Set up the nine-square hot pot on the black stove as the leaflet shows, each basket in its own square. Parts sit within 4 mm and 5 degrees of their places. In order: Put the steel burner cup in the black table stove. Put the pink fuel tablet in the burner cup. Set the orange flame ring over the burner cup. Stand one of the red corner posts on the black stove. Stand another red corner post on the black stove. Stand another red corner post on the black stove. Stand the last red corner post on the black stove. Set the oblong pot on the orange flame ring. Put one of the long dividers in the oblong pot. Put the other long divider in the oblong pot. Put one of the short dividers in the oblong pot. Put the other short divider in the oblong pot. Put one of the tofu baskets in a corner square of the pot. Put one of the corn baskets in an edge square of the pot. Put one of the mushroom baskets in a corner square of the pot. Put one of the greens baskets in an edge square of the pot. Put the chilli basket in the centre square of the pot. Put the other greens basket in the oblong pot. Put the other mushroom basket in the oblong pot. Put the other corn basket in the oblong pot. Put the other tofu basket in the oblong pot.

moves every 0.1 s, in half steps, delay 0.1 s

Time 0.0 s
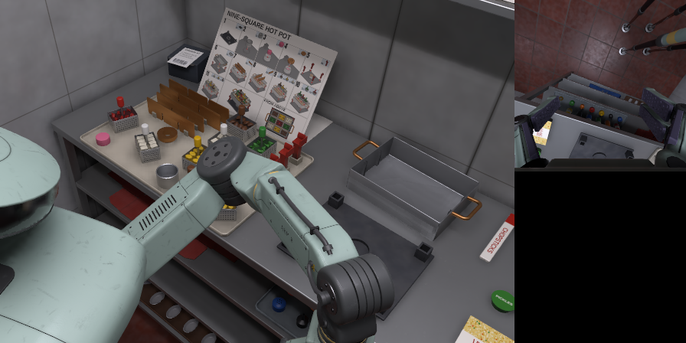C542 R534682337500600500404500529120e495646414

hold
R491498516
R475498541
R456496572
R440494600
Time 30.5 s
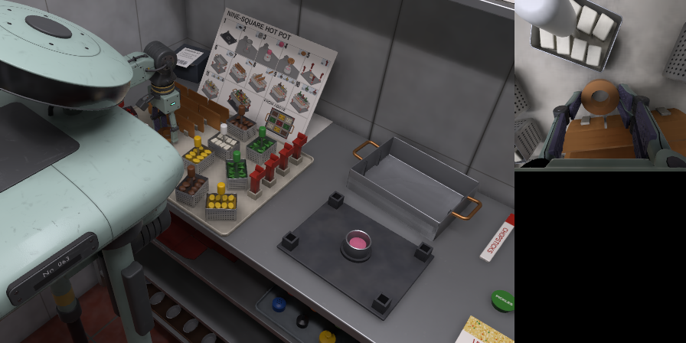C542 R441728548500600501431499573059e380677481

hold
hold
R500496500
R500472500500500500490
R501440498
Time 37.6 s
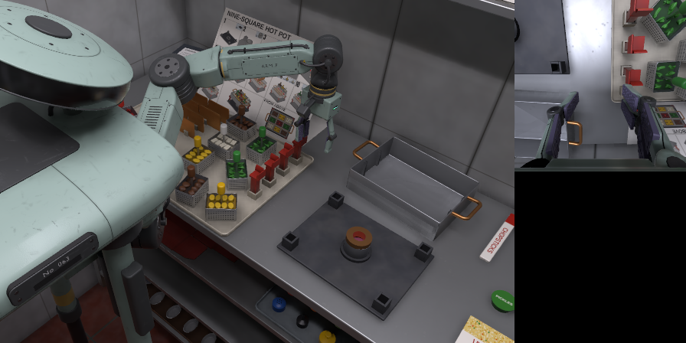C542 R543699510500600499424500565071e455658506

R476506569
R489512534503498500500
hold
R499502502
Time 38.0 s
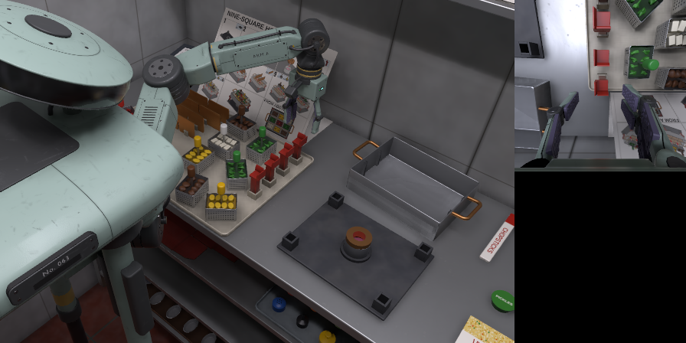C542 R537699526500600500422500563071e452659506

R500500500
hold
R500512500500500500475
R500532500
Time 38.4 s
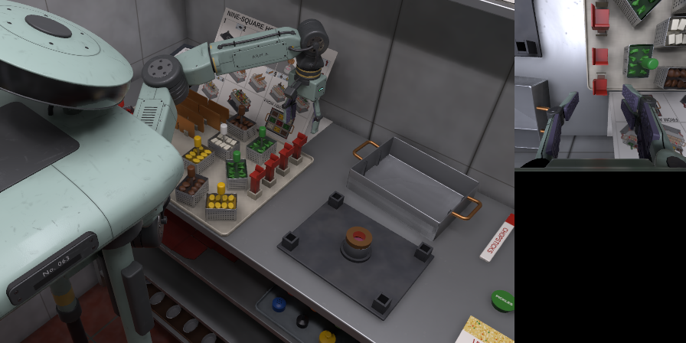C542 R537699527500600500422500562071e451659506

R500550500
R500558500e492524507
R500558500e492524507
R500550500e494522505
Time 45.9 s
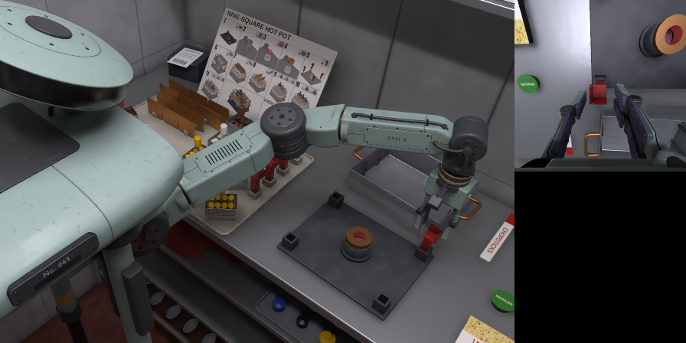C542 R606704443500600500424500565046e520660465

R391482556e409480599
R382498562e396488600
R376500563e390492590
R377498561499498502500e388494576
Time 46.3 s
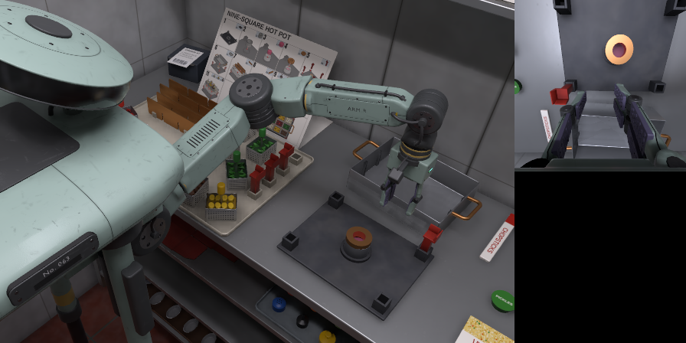C542 R584698454501600500424500565046e501654485

R379498559e385498567
R380498560e384502556
R379500562e380506548
R377500561499498504500e379510539
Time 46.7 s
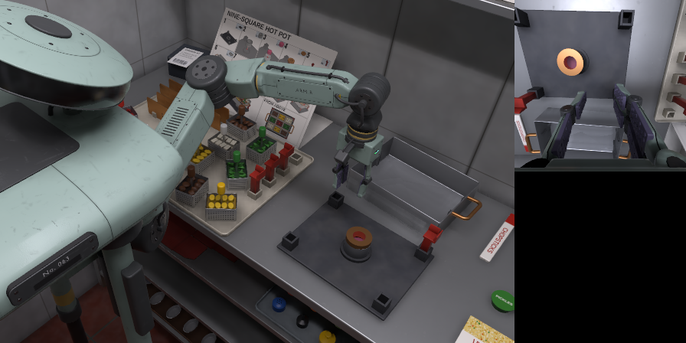C542 R559697466501600500423501564046e476654499

R376498563e375514531
R380498560e374518521
R377500561e372520512
R377500561499498502500e370520501
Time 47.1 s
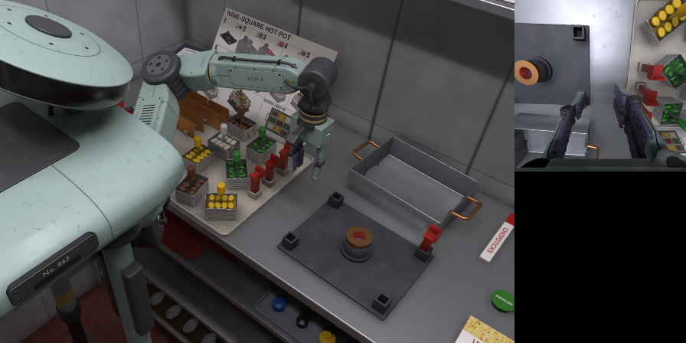C542 R533697478501600500422500563046e449656505

R388500556e373496483
R417508541e404490478
R450516523
R480516510
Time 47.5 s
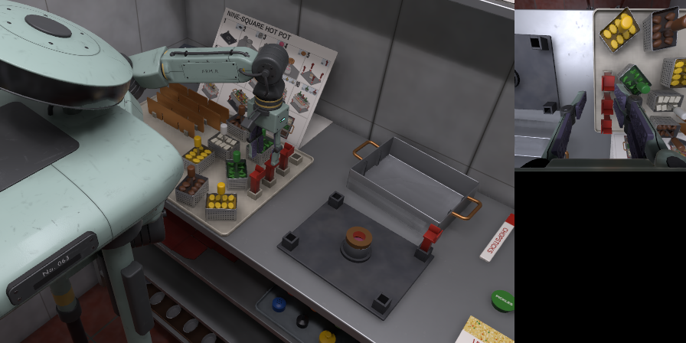C542 R510697489501600500422501562046e423657503

hold
R499500502
hold
R500504500
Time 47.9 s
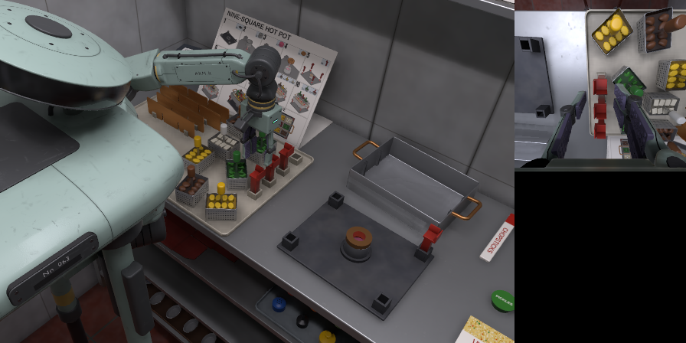C542 R508699491500600500422500562046e421659503

R498522499
R498542499502500501500
R500556500
R501562498
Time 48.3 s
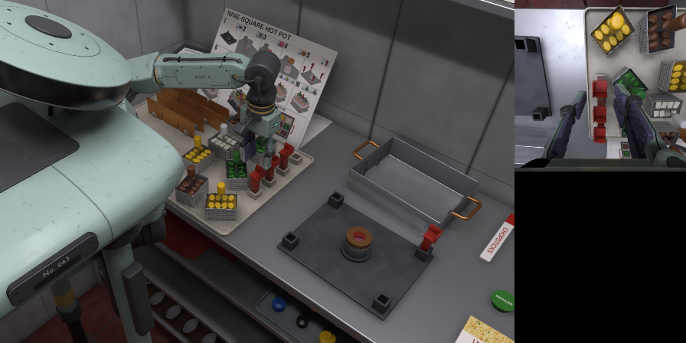C542 R508703490500600500422500562046e420661503

R500554500e495522504
R498542499e493516502
R500524500e494506501
R500508500e497502500
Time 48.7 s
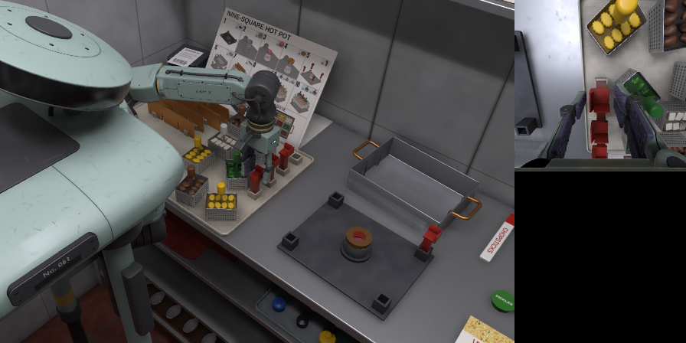C542 R508715490499600500422499562046e420666504

hold
hold
R500500500500500500475
hold
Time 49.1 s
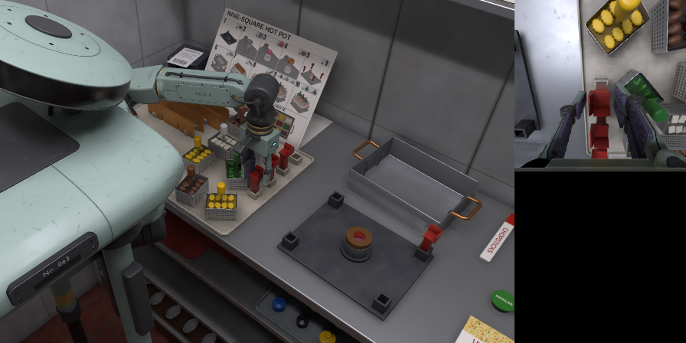C542 R508716490499600500422499562046e419666504

hold
hold
hold
hold
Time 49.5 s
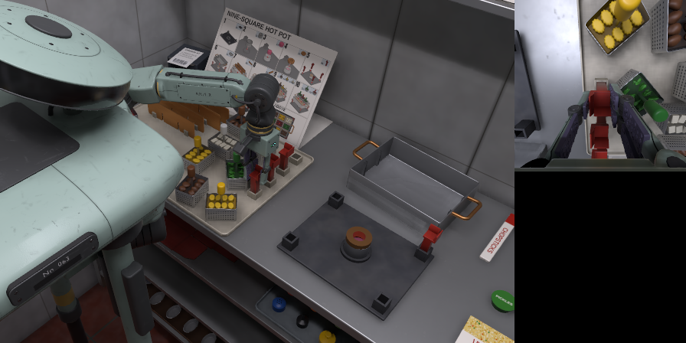C542 R508716490499600500422499562029e419666504

hold
hold
R500494500
R500472500
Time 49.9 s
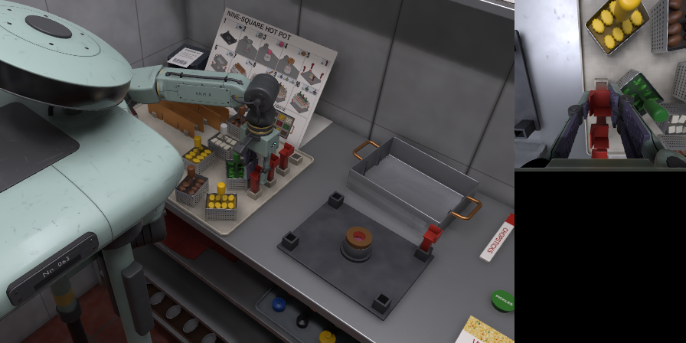C542 R508716490499600500422499562029e419666504

R504446495500502500500
R520432473500514500500
R541434448500528500500
R561458421500542500500e584468508
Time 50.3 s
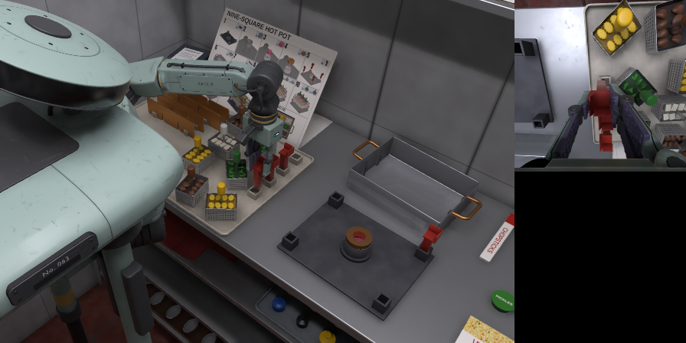C542 R510704487500600500426500568029e422662504

R574486403500550500500e606480509
R579500397500554500500e618490506
R582502394498556499500e626496499
R580500395498556499500e626494489
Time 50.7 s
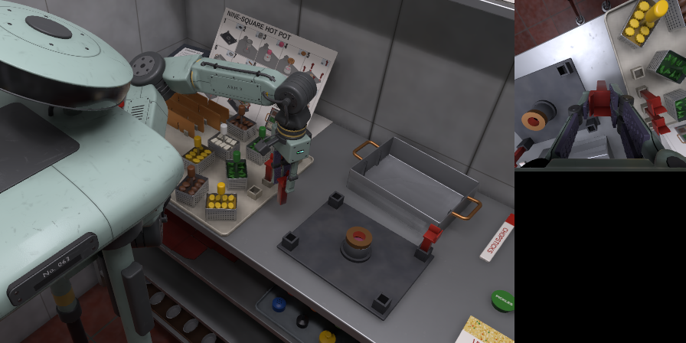C542 R526701467499600501455499589029e444657506

R582500394498556499500e630494477
R582502394498556499500e629498467
R582502394498556499500e627502457
R582502394498556499500e624504447
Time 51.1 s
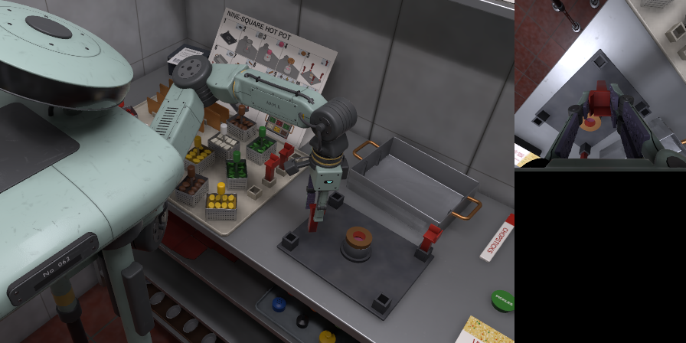C542 R544701445499600500495500600029e471656502

R580502395500554497500e615504439
R583502395500556497500e613506429
R582500396500556497500e606510422
R580502400498554499500e596512417
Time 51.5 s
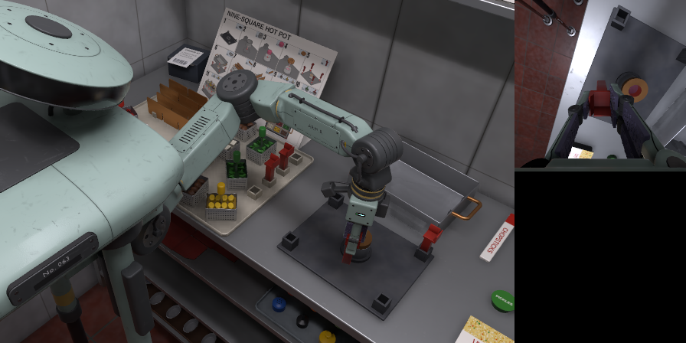C542 R561702423499600500535500594029e497656489

R573502405498550499500e582510416
R557506427500538497500
R535508456500524497500
R518504483500512497500
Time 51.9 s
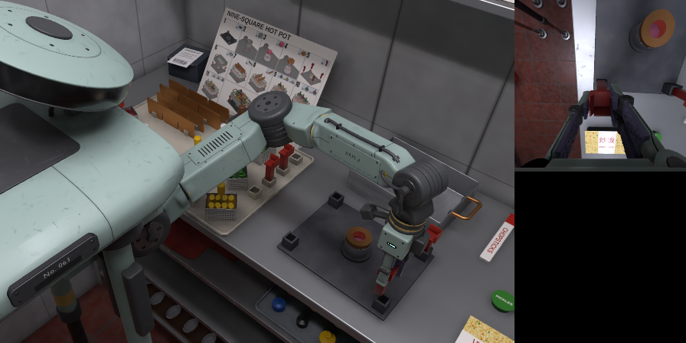C542 R574702405499600500563500578029e515659472

hold
hold
hold
hold
R502504501
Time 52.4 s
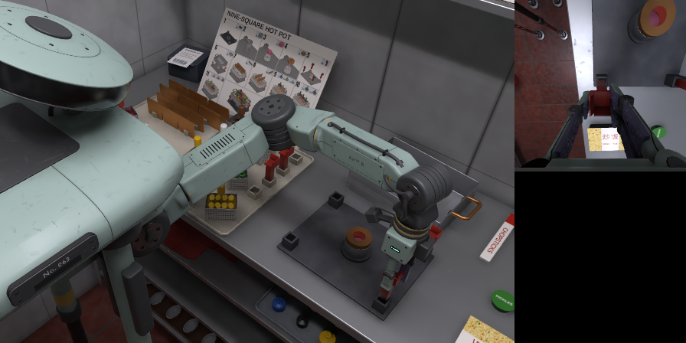C542 R576703404500600500565500576029e516660470

R502508504
R502512504
R502512501
R500510500
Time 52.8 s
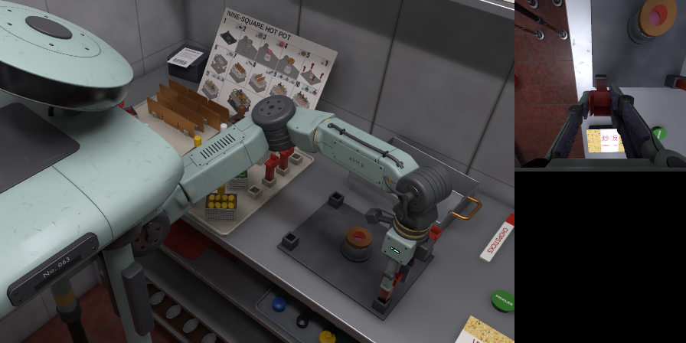C542 R576704405500600500565500576029e517660470

R498510499
R500510500
R500510500
R500510500
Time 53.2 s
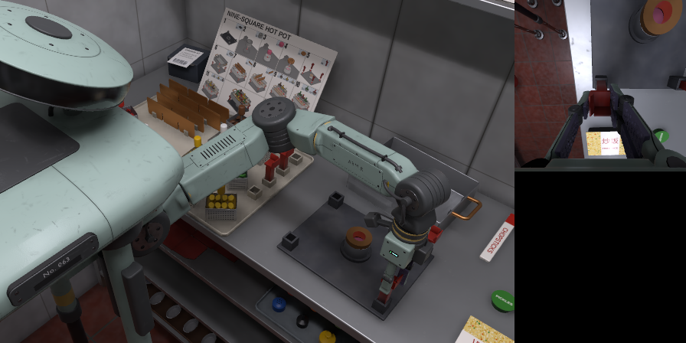C542 R576707405500600500565500576029e517662471

R500512500
R500512500
R500510500
R500510500
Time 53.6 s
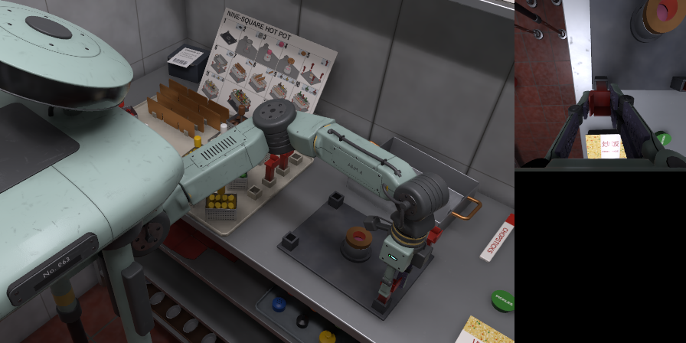C542 R576709405500600500565500576029e517663471

R500510500e499498502
R500510500
R500510500
R500512500
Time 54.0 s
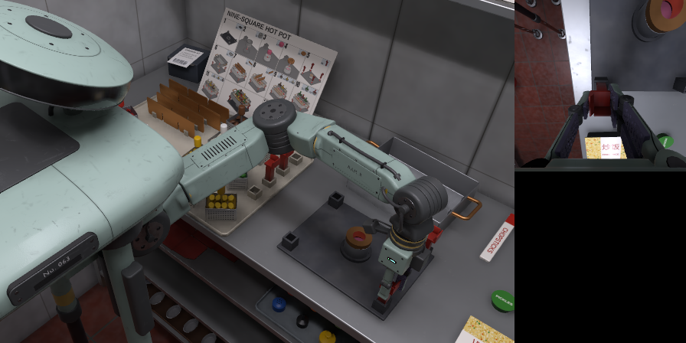C542 R576711405500600500565500576029e517663471

R500510500
hold
R500502500
hold
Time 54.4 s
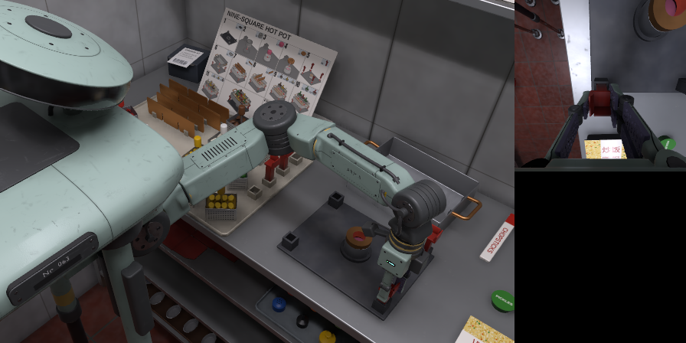C542 R576713405500600500565500576029e517664472

hold
R500502500500500500517
hold
hold
hold
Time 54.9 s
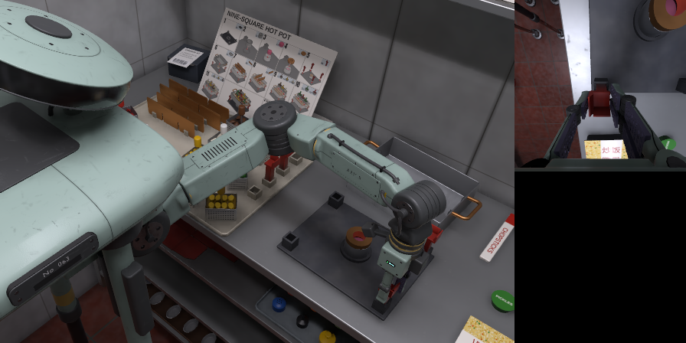C542 R576714405500600500565500576037e517664472

hold
hold
R500484500
R500452500
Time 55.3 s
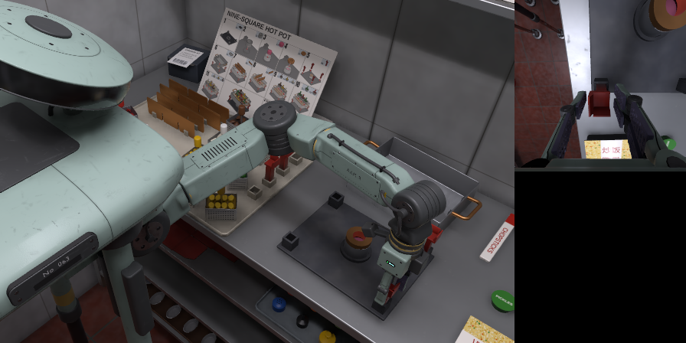C542 R576713405500600500565500576046e517664472

R492430521
R477428555e465466531
R462448591500498500500e440474560
R451472616e423492580
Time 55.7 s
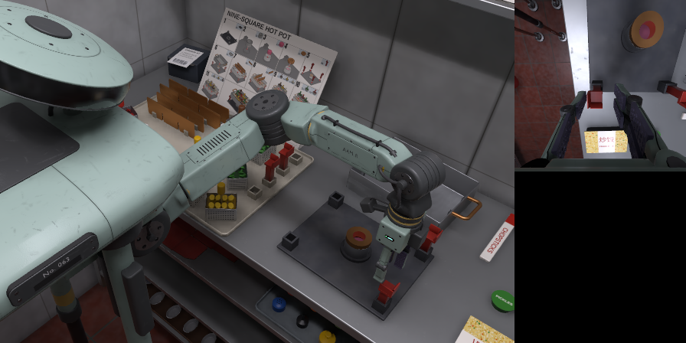C542 R573700412501600500565499576046e513659474

R446494627e414508586
R444500633500498503500e406514582
R444500633e402508572
R443500634e386488562
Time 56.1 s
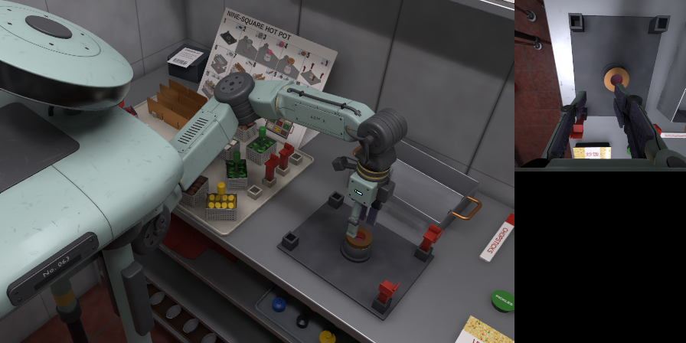C542 R561698439501600500564499577046e495659491

R443498630e390490550
R443498634e395506544
R445500631500498500500e396498532
R445500634e396488522
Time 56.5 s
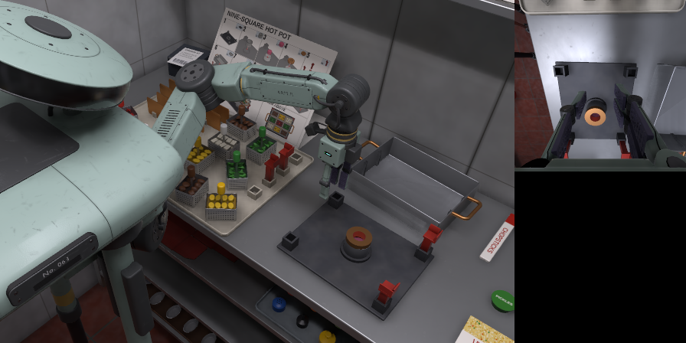C542 R549697466500600500564500577046e472659502

R443498630e408496516
R443498630e422514514
R444498633500498503500e427508508
R445498631e432486497
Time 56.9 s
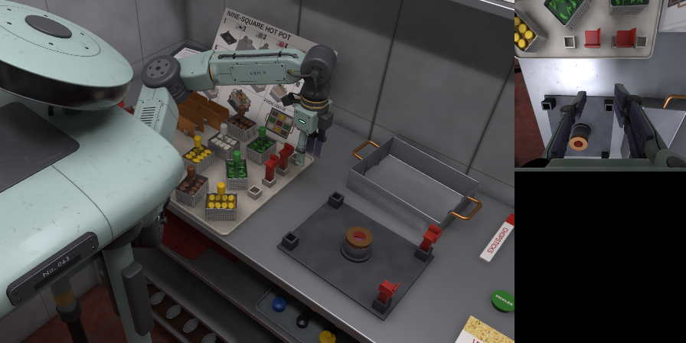C542 R536697494501600500563500578046e452659506

R456504607e448488496
R470514575e466502499
R485518541
hold
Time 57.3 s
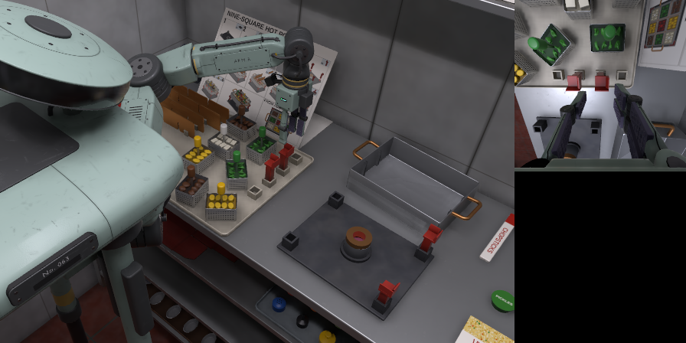C542 R528699514500600499562501578046e441659506

hold
hold
R500500500
R500504500
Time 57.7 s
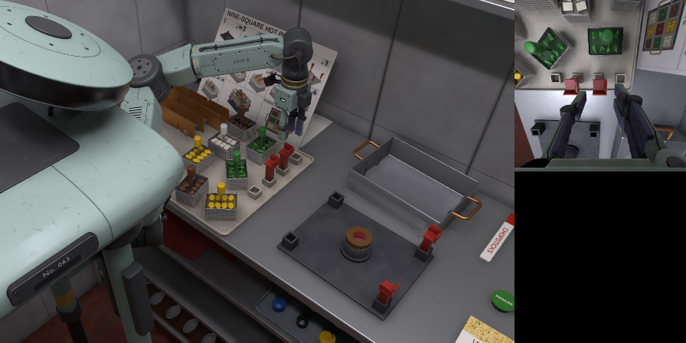C542 R527699515500600500562500578046e440659506

R498522499501500498500
R498542499
R497556500
R500560500e492526507
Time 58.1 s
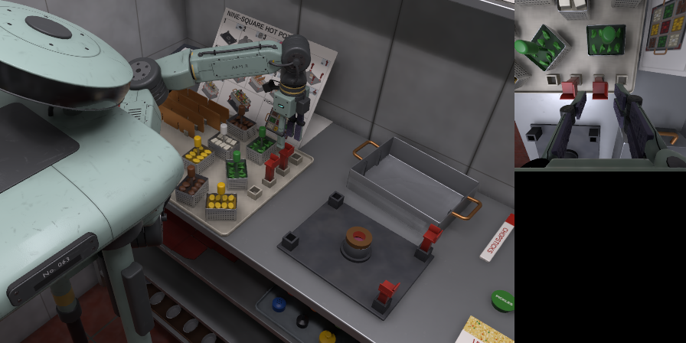C542 R527705515500600500562499578046e439662507

R500552500e494522505
R500542500e495518504
R500524500
R500508500
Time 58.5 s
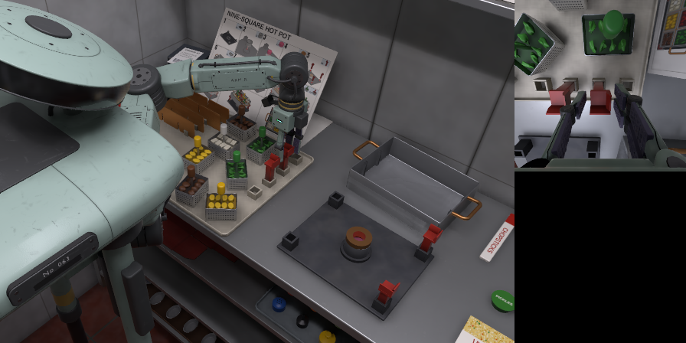C542 R527715515500600500562500578046e438667508

hold
hold
R500500500500500500475
hold
hold
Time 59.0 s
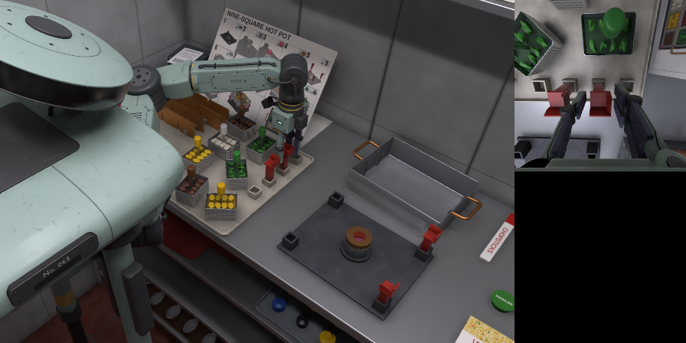C542 R527716515500600500562499578046e437668508

hold
hold
hold
hold
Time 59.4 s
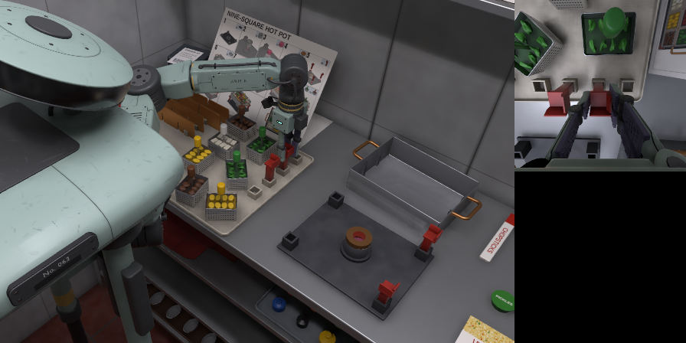C542 R527716515500600500562499578029e437668508

hold
R500494500
R500468500
R502440497500496500490
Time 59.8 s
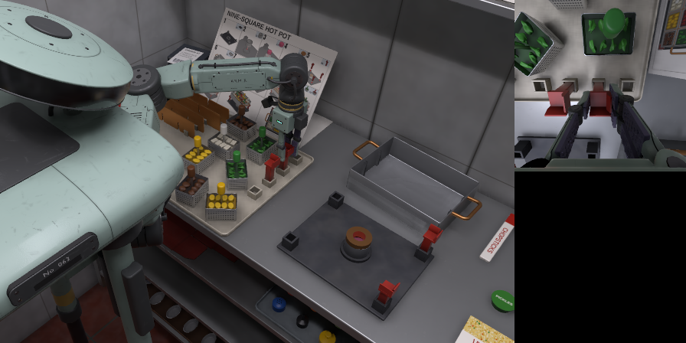C542 R527715515500600500562500578029e437667508

R519428482500476500500e523454490
R536436465500452500500e540448487
R550462450500434500500e550454487
R555486443500424500500e551466488
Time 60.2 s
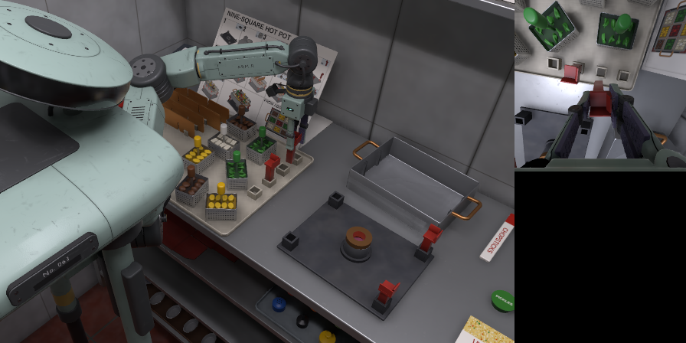C542 R532701510500600501542499591029e442659506

R557498443500420500500e554472488
R559500441500416500500e556470485
R559498441498418499500e558480486
R559498441498418499500e563498489
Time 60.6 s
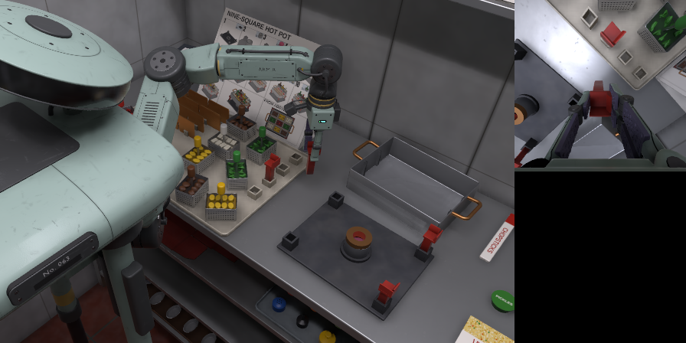C542 R544701498499600501485499599029e454652504

R559500441498418499500
R556502445500422500500e561500485
R543506455501438498500e550514493
R530516470501458498500
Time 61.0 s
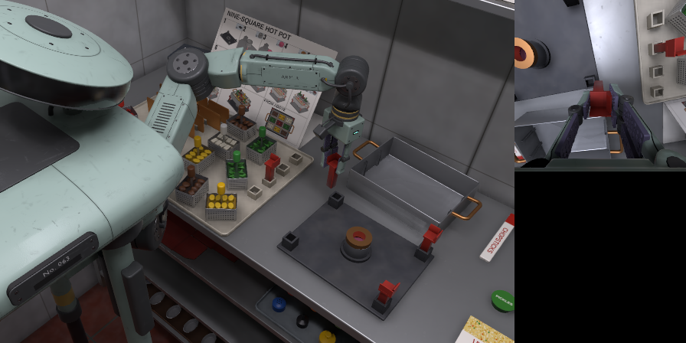C542 R557701486499600500434499575029e467651501

R512514487498480499500
hold
hold
R500500500500500500500
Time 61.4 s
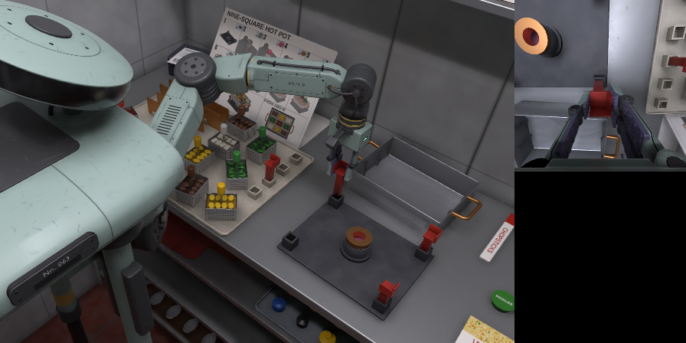C542 R559703483500600500424500566029e471654501

R500504500
R499508502
R499510502
R499510502
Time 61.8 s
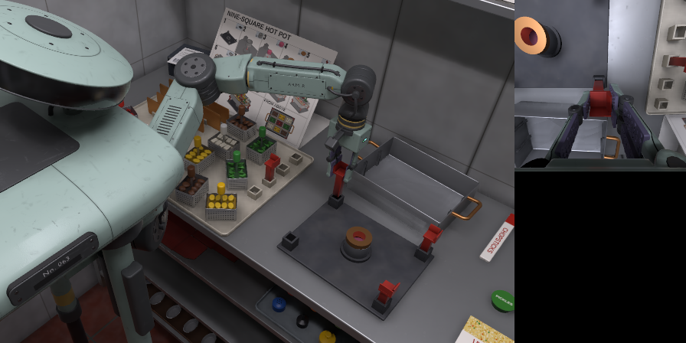C542 R559704483500600500424500565029e471654501

R500510500
R500510500
R500510500
R500510500501498498500
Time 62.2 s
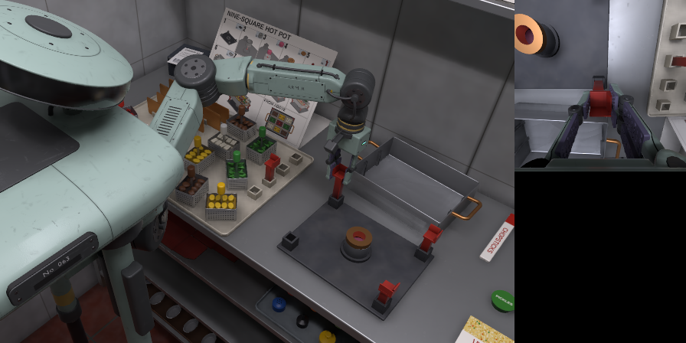C542 R559706483500600500424500565029e471655501

R500512500
R500510500500500500500
R500510500
R500510500
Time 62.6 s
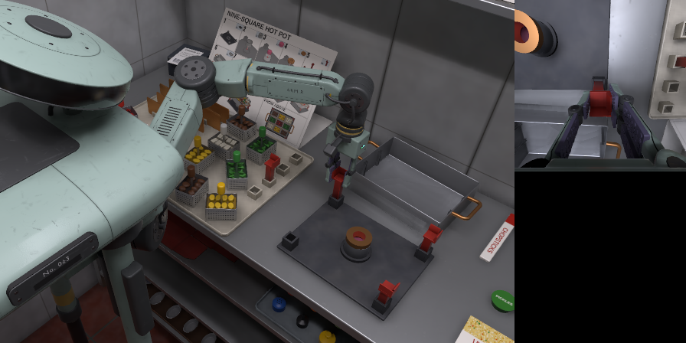C542 R559709483500600500424500565029e471657502

R500510500
R500510500
R500510500
R500510500
